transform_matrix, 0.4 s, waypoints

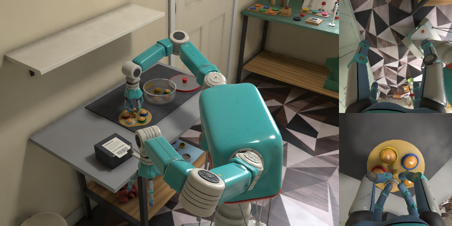R 433 -375 60, 0 -1 -100, -54 84 -1, 22, tips 0 -18 122, 17 0 121, 0 17 122, -18 0 121. L 372 227 146, 1 0 -100, 0 -100 0, 126, tips 0 73 123, 73 0 123, 0 -73 123, -73 0 123. Base. Camera 369 1126 1081, -6 -82 -57, -100 7 0
right matrix: -0.841 -0.542 0.000 0.433 -0.542 0.840 -0.012 -0.375 0.006 -0.010 -1.000 0.060; gripper: 0.022; thumb: 0.000 -0.018 0.122; index: 0.017 0.000 0.121; middle: 0.000 0.017 0.122; ring: -0.018 0.000 0.121
left matrix: 1.000 0.001 0.005 0.372 0.002 -1.000 -0.005 0.227 0.005 0.005 -1.000 0.146; gripper: 0.126; thumb: 0.000 0.073 0.123; index: 0.073 0.000 0.123; middle: 0.000 -0.073 0.123; ring: -0.073 0.000 0.123
base: 0.000 0.000 0.000

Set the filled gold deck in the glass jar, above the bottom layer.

right matrix: -0.839 -0.544 -0.001 0.433 -0.544 0.839 -0.013 -0.375 0.008 -0.010 -1.000 0.061; gripper: 0.028; thumb: 0.000 -0.021 0.124; index: 0.021 0.000 0.123; middle: 0.000 0.021 0.124; ring: -0.020 0.000 0.123
left matrix: 1.000 0.002 0.007 0.372 0.002 -1.000 -0.005 0.227 0.007 0.005 -1.000 0.146
